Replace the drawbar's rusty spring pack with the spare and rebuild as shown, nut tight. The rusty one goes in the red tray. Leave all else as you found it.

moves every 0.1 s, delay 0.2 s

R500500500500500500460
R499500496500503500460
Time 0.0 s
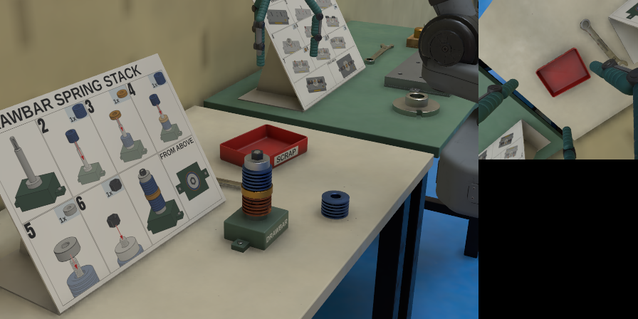C524 R521602600500600500449500414128e568516566

R499501490500507500460
R497501478500515500460
R495502465500525500460
R493502455500532500460
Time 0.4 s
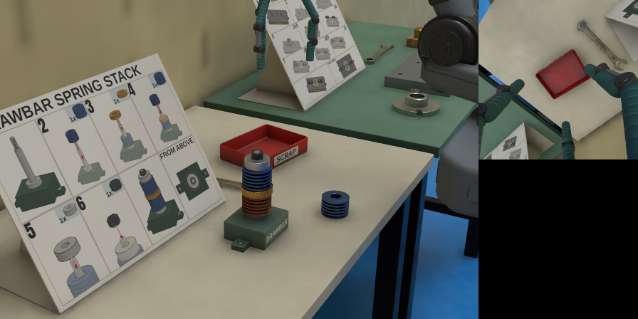C524 R521603597500600500443500418109e568515565

R493502450500536500460
R493502447500538500460
R493503446499539500467
R492503447499539500500
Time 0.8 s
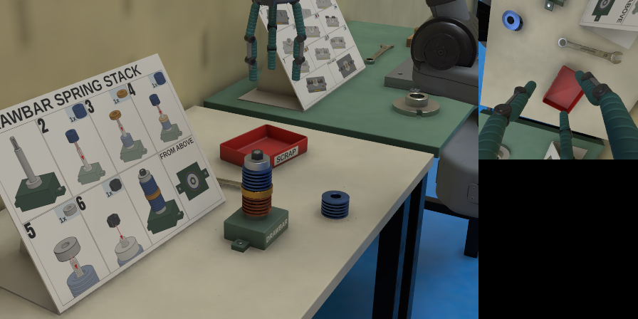C524 R518604577500600500411500454072e568512555

R492503448499539500500
R492503447500539500500
R493503447500539500500
R493503447499539500500
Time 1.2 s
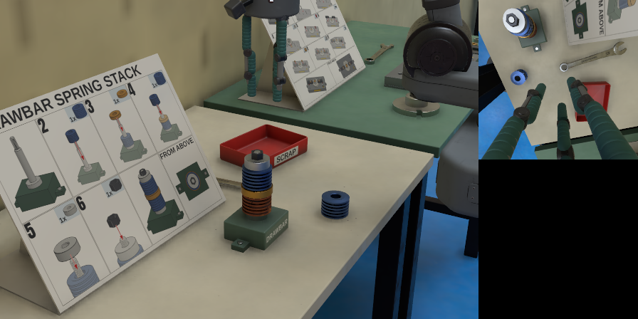C524 R514605554500600500401500511044e568510542

R493503447499539500500
R493504450499537500500
R493506453500534500500
R495507464500528500500
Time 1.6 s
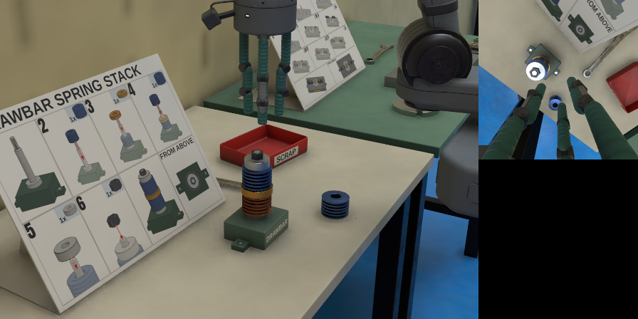C524 R511606531500600500422500563044e566510529

R497506477499518500500
R499503489499510500500
R500501497
hold
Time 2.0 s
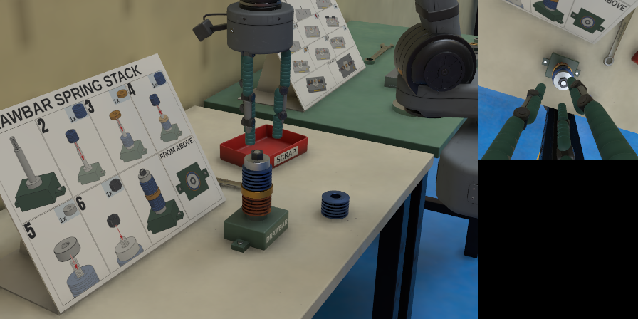C524 R509609518500600500449500586044e562510519

hold
R500505502500500500484
R500511505
R499516508500499500500
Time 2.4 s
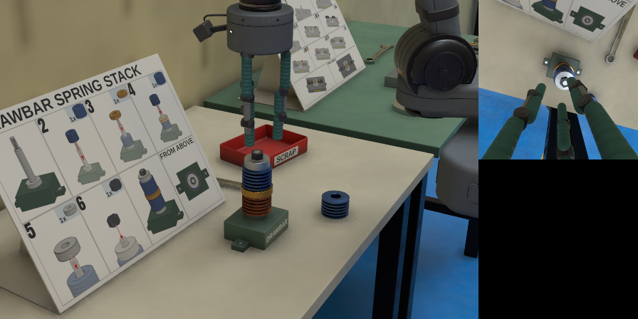C524 R509609518500600500451500587044e562510519

R498518510
R499516507
R500512503
R501510500
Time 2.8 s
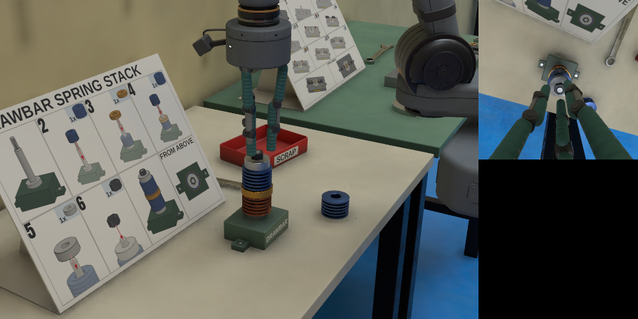C524 R509616521501600500450500587028e559511520

R500508500
R500505500
hold
hold
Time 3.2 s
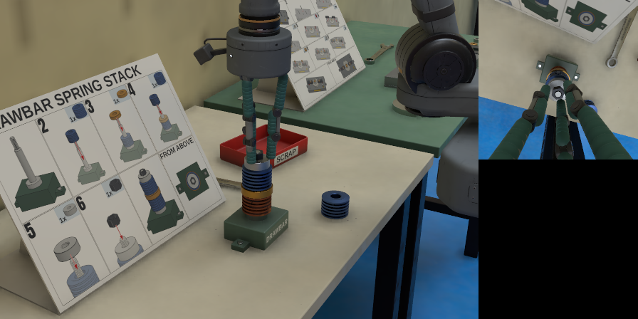C524 R509619521500600500450500587028e557511520

R499503500500501500500
R499501500500502500490
R499500500500501500490
R499499500500500500490
R499499500500500500477
R499499500500499501500
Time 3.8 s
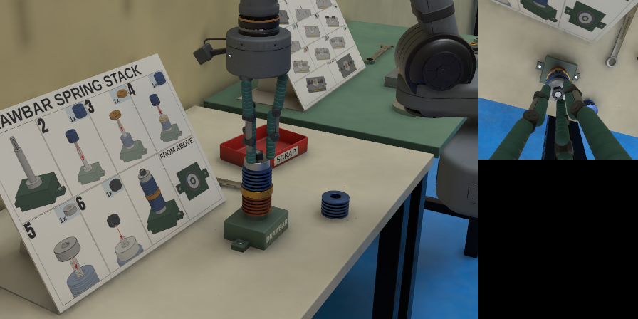C524 R509619521500600500451500587023e557512520

R499499500500492501500
R500499500500485500500
R499499500500479500500
R499499500500474500500
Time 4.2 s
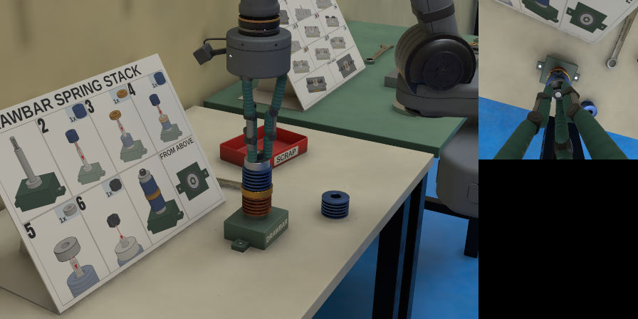C524 R508619521500600500447500585018e557511520

R499499500500471501500
R500499500500472501500
R500499500500482500500
hold
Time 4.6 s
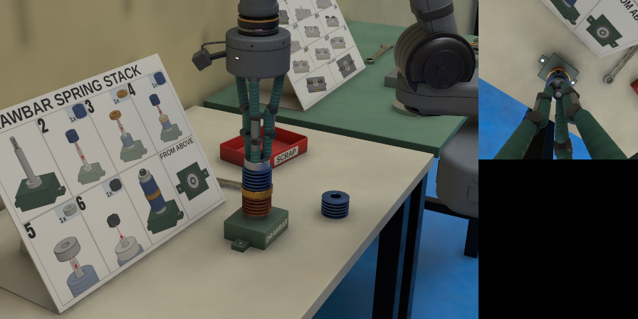C524 R508619521500600500421500562018e557512522

hold
hold
hold
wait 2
R499498500
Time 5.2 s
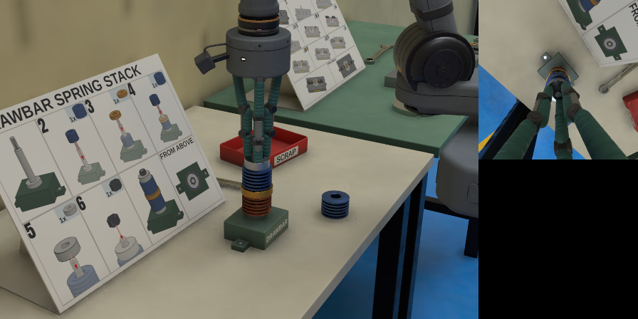C524 R508619521500600500412500548018e557512522

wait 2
R500498500500476501500
R500498500500452501500
R500498500500443500500
R499498500500443500500
R500498500500443500500
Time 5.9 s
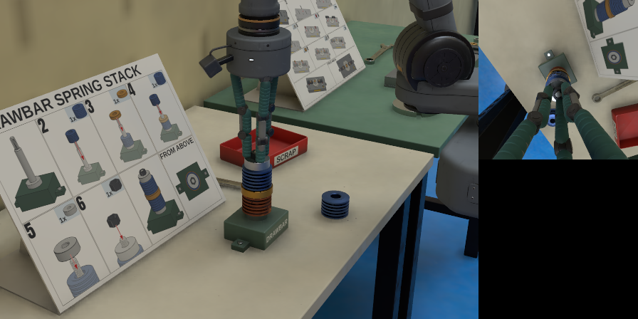C524 R508619521500600500401500516018e557512524

R500498500500443500500
R500498500500443500500
R500498500500443501500
R500498500500442501500
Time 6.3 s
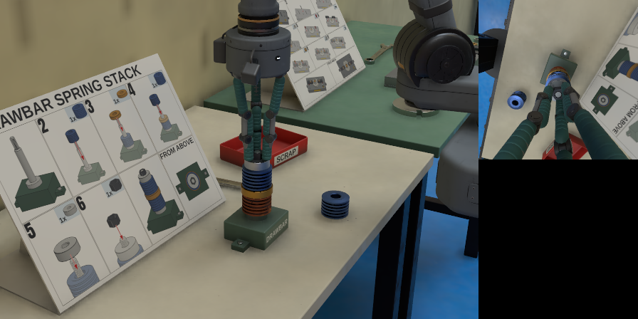C524 R508619521500600500423500436018e557512527

R500498500500442500500
R500498500500442500500
R500498500500443500500
R500498500500443500500
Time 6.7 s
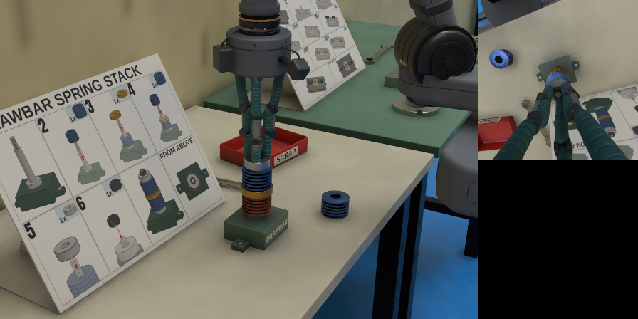C524 R508619521500600500498500400018e557513529

R500498500500443500500
R500498500500442501500
R500498500500443501500
R500498500500443500500
